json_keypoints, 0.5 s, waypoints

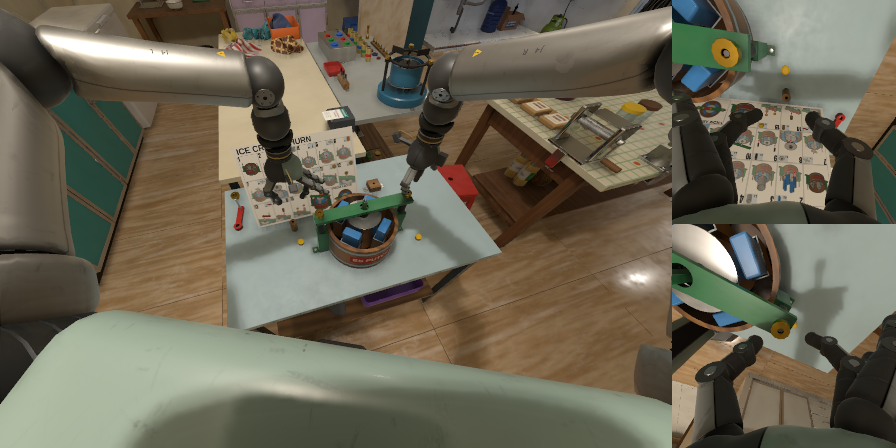R 624 -142 251, 0 0 -100, 84 -53 0, 49, tips 0 -34 145, 23 102 129, 0 32 147, -23 99 133. L 526 201 245, -1 0 -100, -46 89 0, 50, tips 0 35 145, 23 -101 131, 0 -33 146, -23 -101 131. Base. Camera 127 11 735, 55 8 -83, 14 -99 0
{"right": {"points": [623.9, -142.5, 371.4, 594.9, -123.9, 251.4, 653.3, -160.9, 251.5], "thumb": [0.0, -34.3, 145.0], "index": [23.0, 102.3, 129.0], "middle": [0.0, 32.5, 146.7], "ring": [-23.0, 98.6, 132.7]}, "left": {"points": [527.4, 200.7, 364.9, 510.1, 231.4, 245.1, 542.4, 169.7, 244.8], "thumb": [0.0, 34.6, 144.8], "index": [23.0, -100.6, 131.0], "middle": [0.0, -32.8, 146.3], "ring": [-23.0, -101.1, 130.6]}, "base": [0.0, 0.0, 0.000]}

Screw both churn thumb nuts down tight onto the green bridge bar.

{"right": {"points": [624.0, -142.7, 371.4, 594.7, -123.9, 251.4, 653.7, -161.3, 251.5], "thumb": [0.0, -35.4, 145.0], "index": [23.0, 102.0, 129.6], "middle": [0.0, 32.1, 146.7], "ring": [-23.0, 102.9, 128.5]}, "left": {"points": [510.4, 146.3, 365.6, 478.5, 164.0, 246.1, 538.9, 129.1, 245.1], "thumb": [0.0, 34.9, 144.8], "index": [23.0, -102.9, 128.8], "middle": [0.0, -32.9, 146.3], "ring": [-23.0, -102.6, 128.7]}, "base": [-0.1, 0.0, 0.000]}
